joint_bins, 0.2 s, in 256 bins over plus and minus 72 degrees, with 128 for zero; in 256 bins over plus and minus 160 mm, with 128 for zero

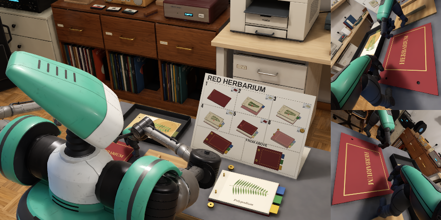R joints 73 2 -86 74 53 -45 20, 498 209 18, 5 8 -100, 53 84 10, 30, tips 16 16 107, 16 78 107, 6 44 75, -10 40 66, -22 39 60. L joints 69 81 -82 86 130 -45 -70, 487 398 18, 6 -8 -100, -62 78 -9, 30, tips 16 -16 107, 16 -78 107, 6 -44 74, -10 -40 66, -22 -39 59. Torso joints 237. Base. Camera -571 -680 1131, 69 46 -56, 52 -85 -7

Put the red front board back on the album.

126 128 128 127 127 130 129 78 128 128 128 128 128 128 128 128 128 128 128 128 128 128 128 126 127 128 127 129 130 126 79 128 128 128 128 128 128 128 128 128 128 128 128 128 128 128 128 128 128 128
